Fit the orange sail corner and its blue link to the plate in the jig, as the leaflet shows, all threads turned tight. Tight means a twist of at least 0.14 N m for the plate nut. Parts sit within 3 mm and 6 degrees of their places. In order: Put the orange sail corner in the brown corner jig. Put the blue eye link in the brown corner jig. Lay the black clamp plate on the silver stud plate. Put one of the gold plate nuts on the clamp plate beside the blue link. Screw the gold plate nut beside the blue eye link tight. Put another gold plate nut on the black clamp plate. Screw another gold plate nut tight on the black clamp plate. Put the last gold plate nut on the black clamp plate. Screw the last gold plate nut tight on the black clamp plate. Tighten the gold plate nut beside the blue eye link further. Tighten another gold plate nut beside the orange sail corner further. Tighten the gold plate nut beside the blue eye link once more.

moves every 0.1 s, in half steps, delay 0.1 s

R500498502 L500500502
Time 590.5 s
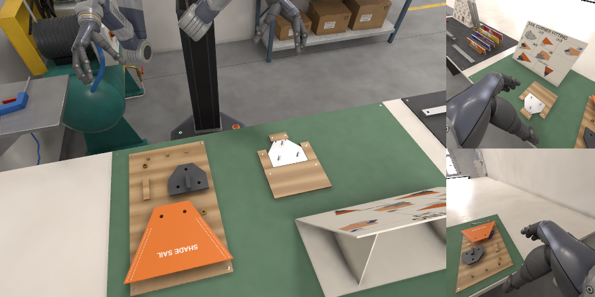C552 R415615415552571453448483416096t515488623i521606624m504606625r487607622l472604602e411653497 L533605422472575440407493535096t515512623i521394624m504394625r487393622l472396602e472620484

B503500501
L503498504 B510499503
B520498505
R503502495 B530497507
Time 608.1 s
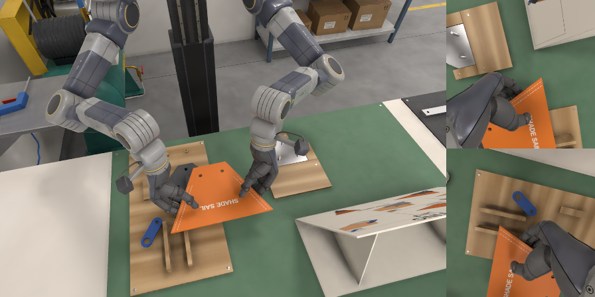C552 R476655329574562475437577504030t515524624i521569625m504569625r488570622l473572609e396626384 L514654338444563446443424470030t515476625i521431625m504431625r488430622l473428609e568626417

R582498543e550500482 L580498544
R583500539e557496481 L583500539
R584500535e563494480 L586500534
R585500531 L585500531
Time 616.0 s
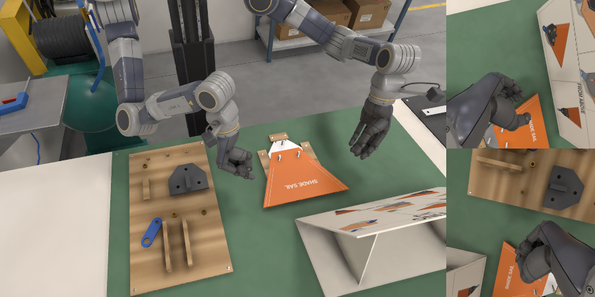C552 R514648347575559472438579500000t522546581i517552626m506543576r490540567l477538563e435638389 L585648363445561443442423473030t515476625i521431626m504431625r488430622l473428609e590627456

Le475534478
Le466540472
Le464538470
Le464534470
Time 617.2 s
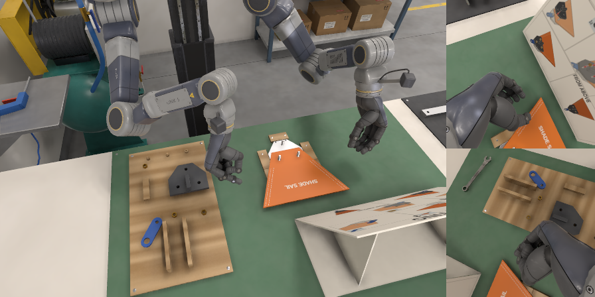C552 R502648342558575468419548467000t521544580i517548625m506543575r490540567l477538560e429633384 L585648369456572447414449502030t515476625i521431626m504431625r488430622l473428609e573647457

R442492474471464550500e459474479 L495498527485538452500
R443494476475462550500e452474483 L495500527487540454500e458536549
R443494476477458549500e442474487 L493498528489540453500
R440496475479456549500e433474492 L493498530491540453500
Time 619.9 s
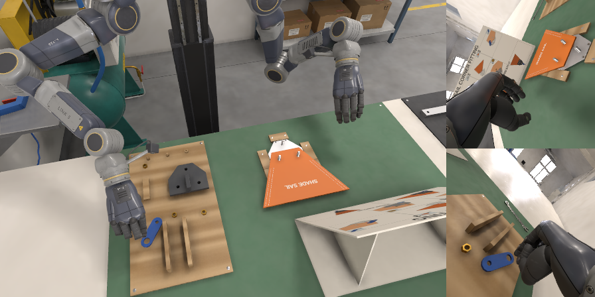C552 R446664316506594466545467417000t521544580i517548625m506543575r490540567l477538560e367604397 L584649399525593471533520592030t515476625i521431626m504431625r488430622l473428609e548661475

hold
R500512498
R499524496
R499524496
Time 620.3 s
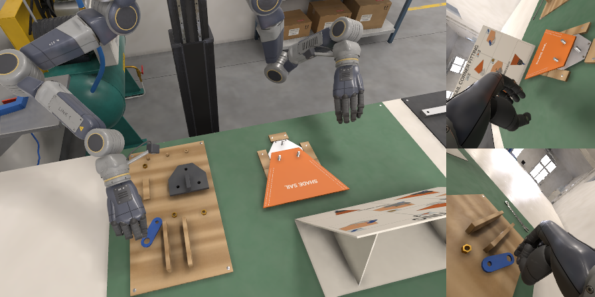C552 R446665315506594466545467417000t521544580i517548625m506543575r490540567l477538560e368606397 L584650399525593471533520592030t515476625i521431626m504431625r488430622l473428609e547661475

R500520498
R500516500
R497514505
R484508513
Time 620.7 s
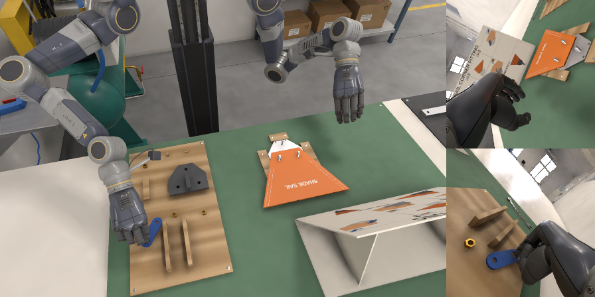C552 R446670314506594466545467417000t521544580i517548625m506543575r490540567l477538560e368609397 L584650399525593471533520592030t515476625i521431626m504431625r488430622l473428609e547661475

R471502520
R466498527i500498499
R470498534e476496533
R477500539i500498499e478502535
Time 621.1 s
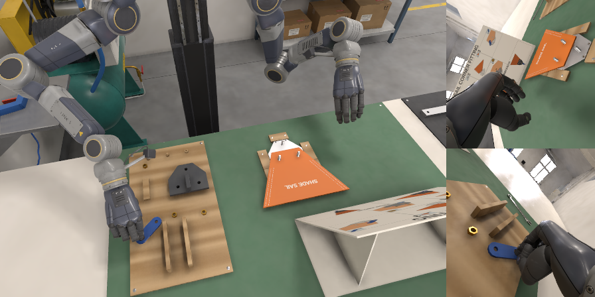C552 R440671319506594466545467417000t521544580i517548624m506543575r490540567l477538560e363610404 L584650399525593471533520592030t515476625i521431626m504431625r488430622l473428609e547661475

R484500544e480504534
R491498547i500500501e482506534
R496498545i500499500e486510533
R502500542e491514528
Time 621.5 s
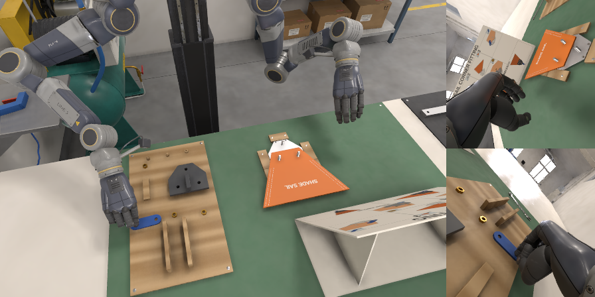C552 R437671327506594466545467417000t521544580i517547624m506543575r490540567l477538560e360611411 L584650399525593471533520592030t515476625i521431626m504431625r488430622l473428609e548661475

R508500539i500499500e494514523
R509500535e497514519
R510498529i500501500e498510513
R507490515e498496500
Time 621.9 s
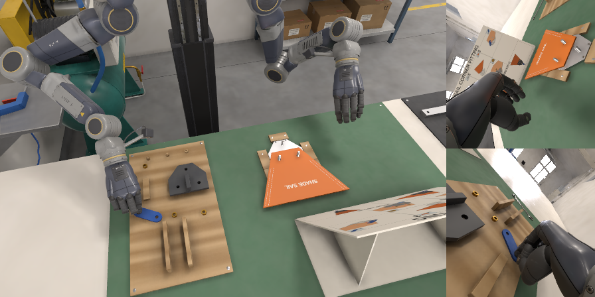C552 R438671336506594466545467417000t521544580i517547624m506543575r490540567l477538560e358615417 L584650399525593471533520592030t515476625i521431626m504431625r488430622l473428609e548661475

R503480504i500499500e497482493
R498466500e494470491
R500458502i500499500e492462489
R500458502i500501500e494462489
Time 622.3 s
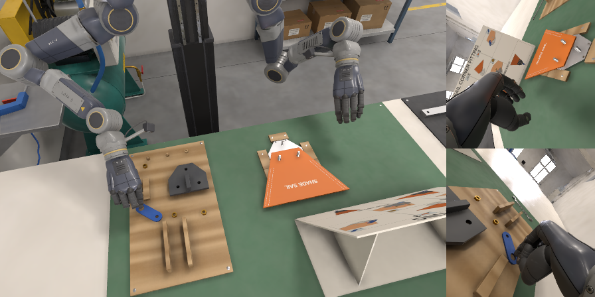C552 R439667337506594466545467417000t521544580i517547624m506543575r490540567l477538560e357611416 L584650399525593471533520592030t515476625i521431626m504431625r488430622l473428609e547661475

R500466502e496470491
R500480502e495482497
Re500496498
Ri500502501
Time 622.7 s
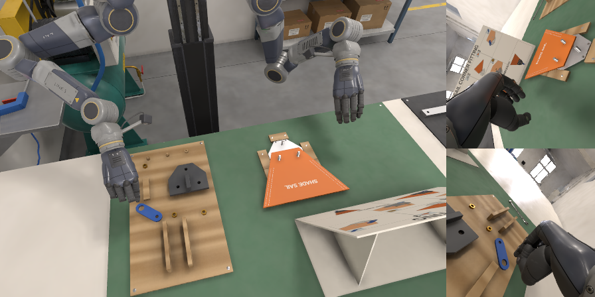C552 R439660337506594466545467417000t521544580i518546624m506543575r490540567l477538560e356605415 L584650399525593471533520592030t515476625i521431626m504431625r488430622l473428609e548661475

hold
hold
Rt500500508i499509503
Rt498492529i497528504
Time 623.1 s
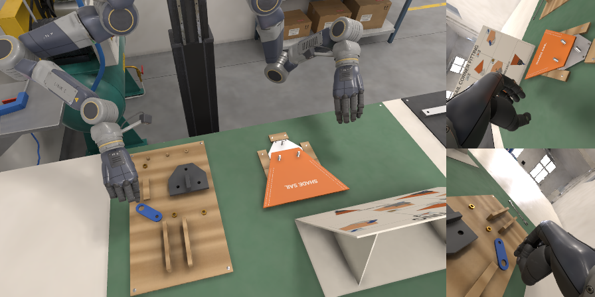C552 R439660337506594466545467417000t521544580i518548625m506543575r490540567l477538560e356605415 L584650399525593471533520592030t515476625i521431626m504431625r488430622l473428609e548661475

Rt495467543i497546502l501501500
Rt495449535i499547498
Rt496454516i500536495
Rt498471500l501500500
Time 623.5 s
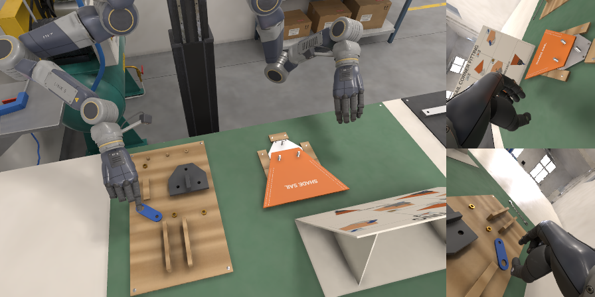C552 R439660337506594466545467417045t516507626i515593627m506543575r490540567l478539559e356605415 L584650399525593471533520592030t515476625i521431626m504431625r488430622l473428609e548661475

Rt500488497
Rt500494499
hold
hold
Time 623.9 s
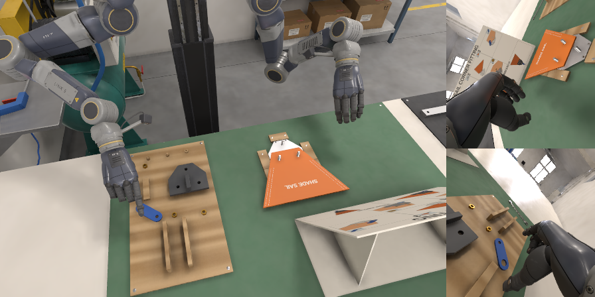C552 R439660337506594466545467417072t515488623i515605624m506543575r490540567l479539560e356605415 L584650399525593471533520592030t515476625i521431626m504431625r488430622l473428609e548661475

hold
Re501516506
Re504544520
Re507560527
Re513564526
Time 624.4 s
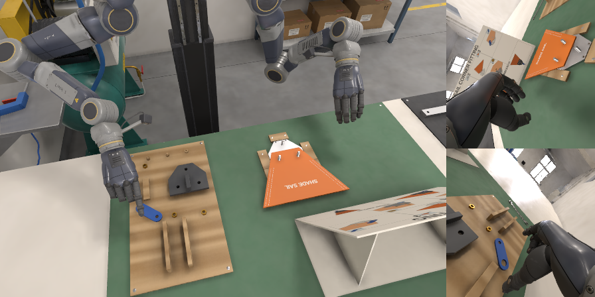C552 R439659337506594466545467417072t515488623i515605624m506543575r490540567l479539560e357613418 L584649399525593471533520592030t515476625i521431626m504431625r488430622l473428609e547661475

Re517566527
Re521566526
Re525566526
R500498502e532566527
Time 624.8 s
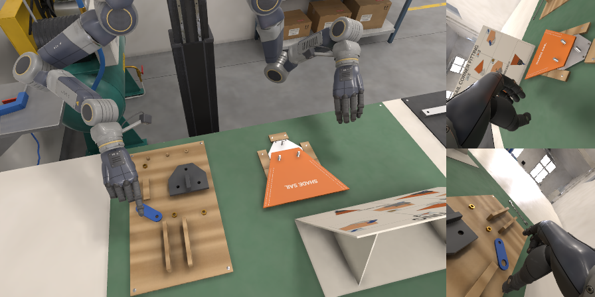C552 R439660337506594466545467417072t515488623i515605624m506543575r490540567l479539560e360624423 L584650399525593471533520592030t515476625i521431626m504431625r488430622l473428609e547661475

Rt500503501i500499500e537564525
R500498502501488504500t500514502i500491502e513518506
R504500499504466511500t500516500i500488501
R506500497505450517500i500490500
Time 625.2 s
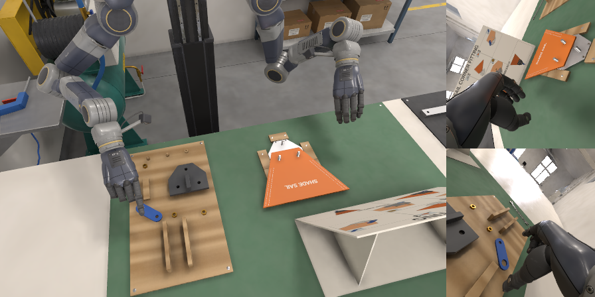C552 R439659337506594467552469421060t515495625i515598626m506543575r490540567l479539560e363629425 L584650399525593471533520592030t515476625i521431626m504431625r488430622l473428609e548661475

R506500497506444521500t500508494e462390442
R504498497508440521500t500510488i500492489e485412444
R506496497508436519500t500511484i500488483
R507496497507434517500t501510487i501489483
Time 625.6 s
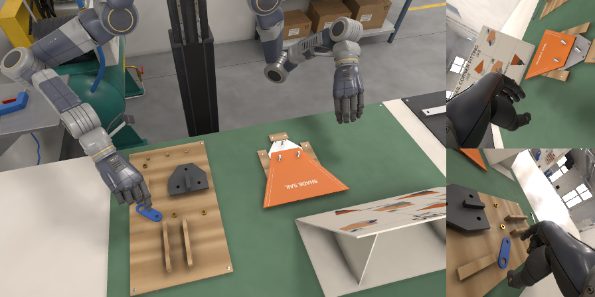C552 R440660337504596474581482445042t516508619i515588624m506543575r490540567l479539560e358613415 L584650399525593471533520592030t515476625i521431626m504431625r488430622l473428609e547661475

R510496498509430515500t500505493i501492491
R512496498509428515500i500497497
R509498496509426515500t500504499i500499499
R509498496511426514500t501507498i501496498m501500497r500500498l500500498
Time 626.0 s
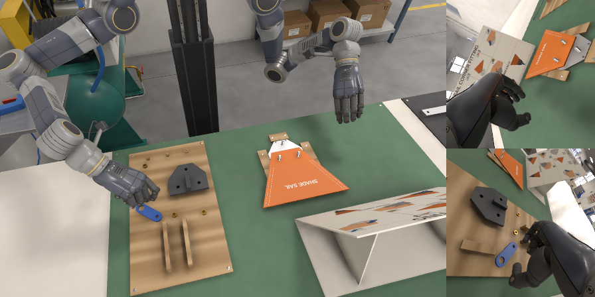C552 R441659336503598482600495493027t516518607i516576608m506543575r490540567l479539560e364609403 L584650399525593471533520592030t515476625i521431626m504431625r488430622l473428609e547661475

R510498498510426512500t500502499i500497499m500500499r500500499l501500500e567478422
R508500498510426510500t500503499i501494499m500500497r500500498l500500498e573472425
R506500499510426508500t500497501i500501501m500500501r500500501l500500501e582474429
R506500497510428508500l500500501e591472434
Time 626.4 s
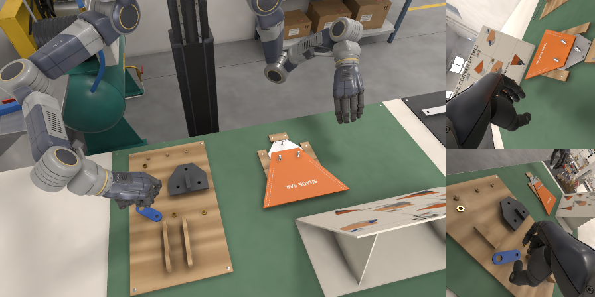C552 R444660335502600492584502554020t516522605i517571606m506543572r490540565l479539558e383603383 L584650399525593471533520592030t515476625i521431626m504431625r488430622l473428609e548661475

R506508497509432506500t500497501
R506520497509442504500
R504530499507466503500
R500534502502486502500
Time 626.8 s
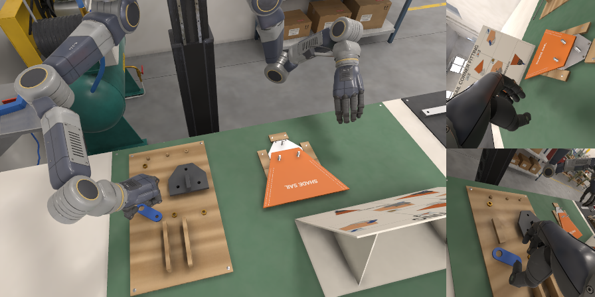C552 R445662334500600499553500585024t516520607i517574607m506543574r490540566l479539560e398601375 L584650399525593471533520592030t515476625i521431626m504431625r488430622l473428609e548661475

R496522503
hold
hold
L500500502
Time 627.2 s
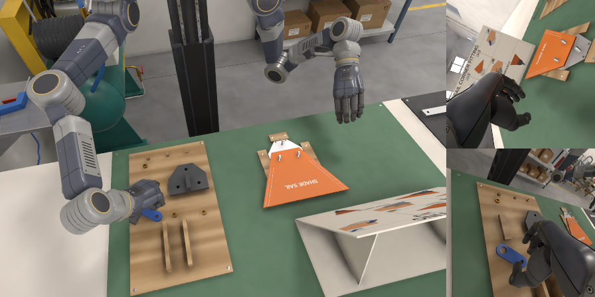C552 R445666334500600501548500588024t516519607i517574607m506543574r490540566l479539560e402603374 L584650399525593471533520592030t515476625i521431626m504431625r488430622l473428609e547661476

R500502502
R500520502e506502501
R498536502
R498538502
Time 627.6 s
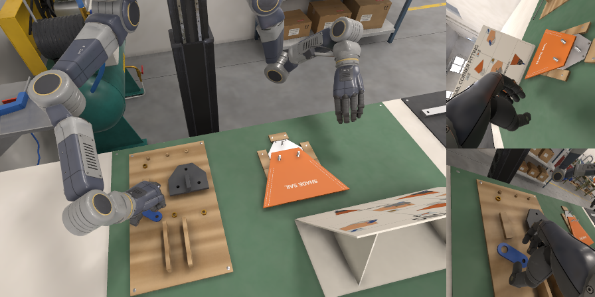C552 R445671334500600501548500588024t516519607i517574607m506543574r490540566l479539560e403605374 L584650399525593471533520592030t515476625i521431626m504431625r488430622l473428609e548661476

R500532502
R500516502
hold
hold
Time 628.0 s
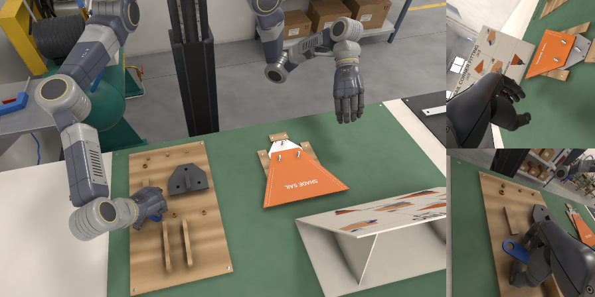C552 R445675334500600500548500588024t516519606i517574607m506543574r490540566l479539560e404607374 L584650399525593471533520592030t515476625i521431626m504431625r488430622l473428609e548661476

R498502502t500505500i500496501
hold
Ri500496501
Rt501503500i501496501
Ri501495500
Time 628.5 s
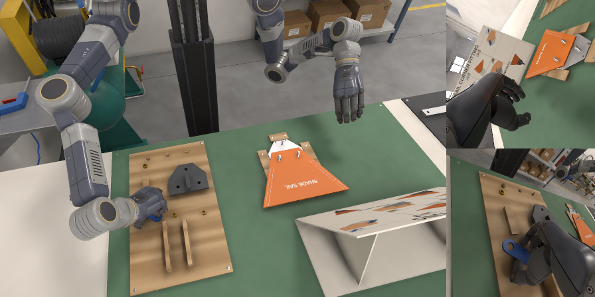C552 R445675334500600501548500588018t516523606i517570607m506543574r490540566l479539560e404607374 L584650399525593471533520592030t515476625i521431626m504431625r488430622l473428609e548661476

Rt501502500
Rt500502500i500496500
Rt501503501i500496501
Ri499501501
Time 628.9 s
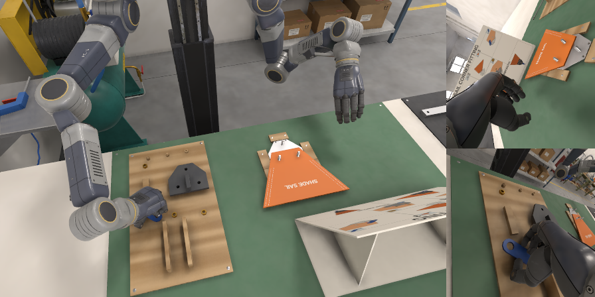C552 R445675334500600501548500588014t517526606i518565607m506543574r490540566l479539560e404607374 L584650399525593471533520592030t515476625i521431626m504431625r488430622l473428609e548661475

Rt500501500i500499500r500500499
R498502502t500502498i500497498m500500498r500500497l500500498
Rm500500497l501500497
R498496502t501503499i501495499m500500497r500500497
R498490502t501504499m500500497r500500497l501501497
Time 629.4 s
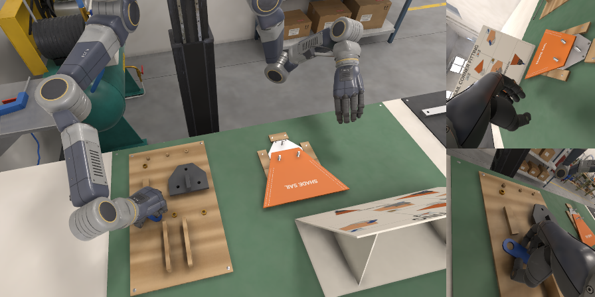C552 R445675334500600500548500588013t517526606i517566607m506543572r490540564l479539557e404607374 L584650399525593471533520592030t515476625i521431626m504431625r488430622l473428609e548661475

R498482502
R499476504t500506498i501493498m500500497r500500497l500500498
R499472504t500507497i501492497m500500497r500500497l500500498
R500470502
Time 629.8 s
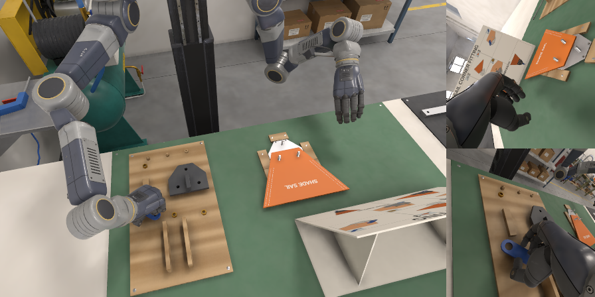C552 R445672334500600501548500588013t518527607i518565608m506543569r490540561l479540555e403606374 L584650399525593471533520592030t515476625i521431626m504431625r488430622l473428609e548661476

R500478502m500500497r500501497l500501498
hold
R498496502
Rt499507497m500501498r500501499l500501498
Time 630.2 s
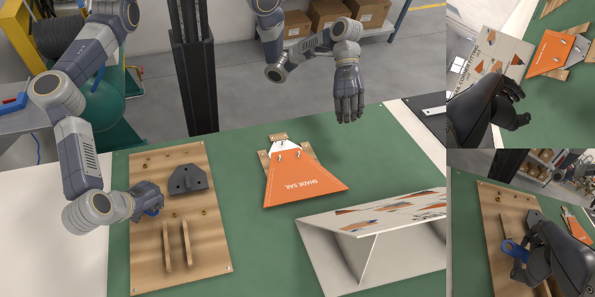C552 R445668334500600501548500588012t518527607i517565608m506543565r490540558l478541552e402604374 L584650399525593471533520592030t515476625i521431626m504431625r488430622l473428609e548661476

hold
R503486504
R505468507498502498500m500501499r500501499e488478500
R522460518495506495500e471482508
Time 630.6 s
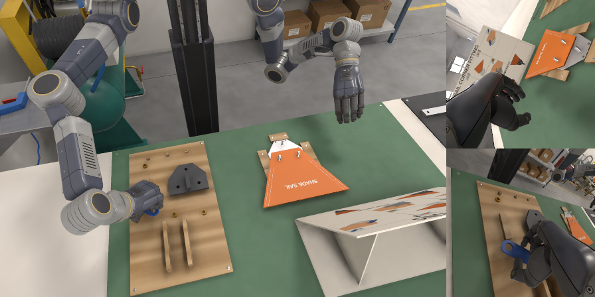C552 R445667334500600501548500588013t517527607i517565608m506544564r490541557l478541551e402603374 L584650399525593471533520592030t515476625i521431626m504431625r488430622l473428609e548661476

R548466536490512492500e458498516
R569478552488518488500e453510521
R581488560485522485500e454516525
R587494563484524483500e462520524
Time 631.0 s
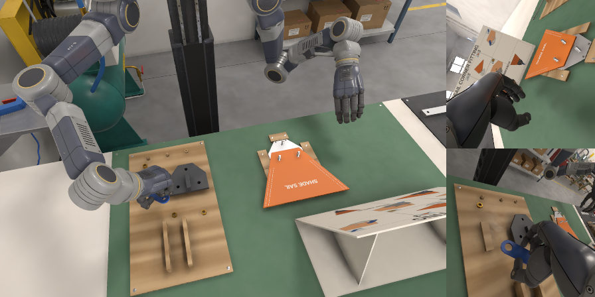C552 R455660340505600494555502583013t517527607i517565608m506545563r490542556l478541551e393602377 L584650399525593471533520592030t515476625i521431626m504431625r488430622l473428609e547661476

R589494562486524480500e473522519
R590494564488524480500e485526515
R589494562490522481500e496524509
R589496562495522485500e510516498
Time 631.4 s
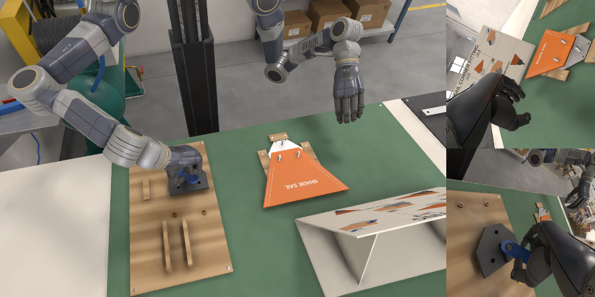C552 R475658354516597481570503572013t517527607i517565608m506545563r490542556l478541551e386606382 L584650399525593471533520592030t515476625i521431626m504431625r488430622l473428609e548661476

R591498562500522488500e522510490
R591500560502522491500e539502480
R593500560507522497500e554492471
R593502560512522500500e569488466
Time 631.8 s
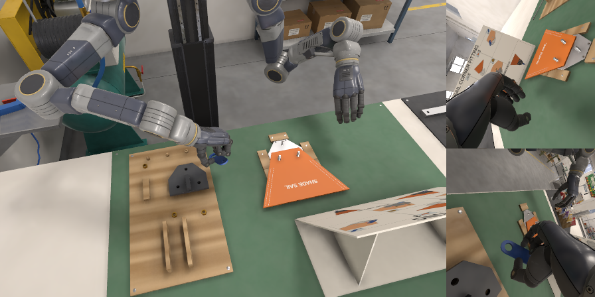C552 R495658367521595477581497559013t517527607i517565608m506545563r490542556l478541551e391608379 L584650399525593471533520592030t515476625i521431626m504431625r488430622l473428609e547661475

R592502558515522503500e581484466
R591502558518524507500e596482469
R592502558520524510500e605482476
R592504558520524510500e607480484
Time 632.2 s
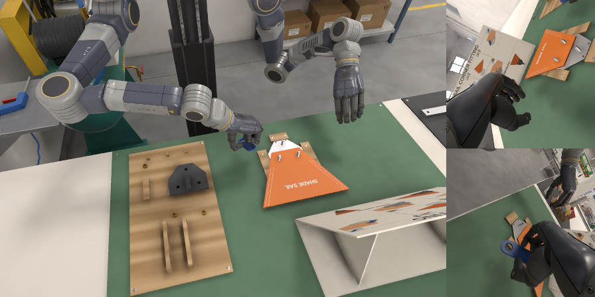C552 R515659380514598485590494544013t517527607i517565608m506545563r490542556l478541551e409604372 L584650399525593471533520592030t515476625i521431626m504431625r488430622l473428609e548661475

R591504558518524511500
R581510552516522511500
R569520544514518511500
R546530530512512508500e563510512
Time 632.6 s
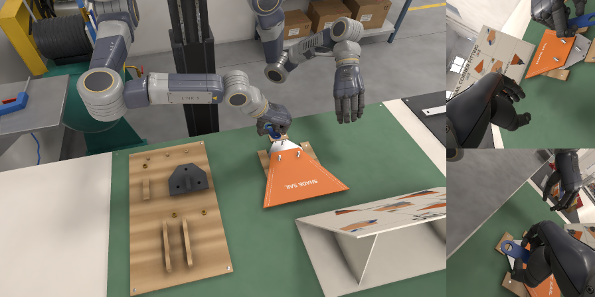C552 R535660393503600497596498527013t517527607i517565608m506545563r490542556l478541551e433601371 L584650399525593471533520592030t515476625i521431626m504431625r488430622l473428609e547661475

R519536515
R501528504
R496512503500502498500
hold
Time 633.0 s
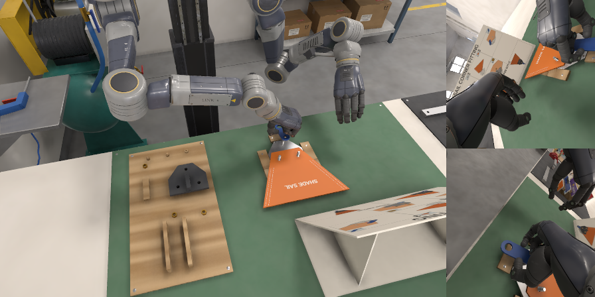C552 R541668397499600503598500521013t517527607i517565608m506545563r490542556l478541551e441604373 L584650399525593471533520592030t515476625i521431626m504431625r488430622l473428609e548661475

hold
R498496500502500500500
R498494498513498504500
R497494496524498508500
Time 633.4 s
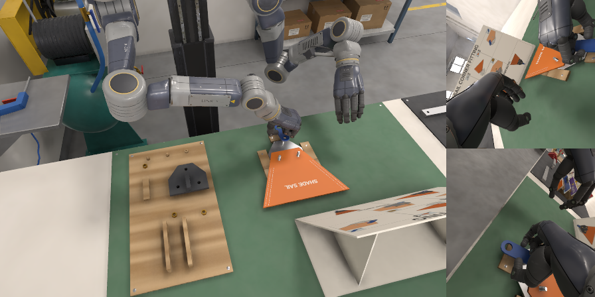C552 R541668397499600505598500521013t517527607i517565608m506545563r490542556l478541551e441605373 L584650399525593471533520592030t515476625i521431626m504431625r488430622l473428609e547661476

R493494497523498506500
R491494498515498503500
hold
R496498503502500502500
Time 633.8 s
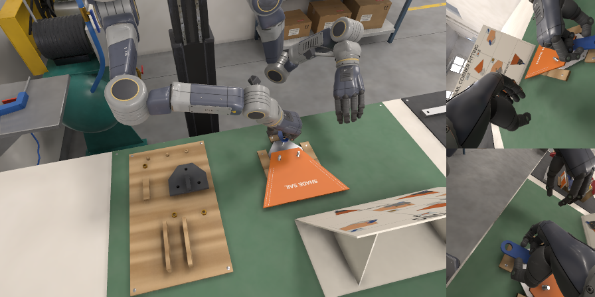C552 R540667397494598519597501522013t517527607i517565608m506545563r490542556l478541551e441609374 L584650399525593471533520592030t515476625i521431626m504431625r488430622l473428609e547661476

R496498503
hold
hold
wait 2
R496500501
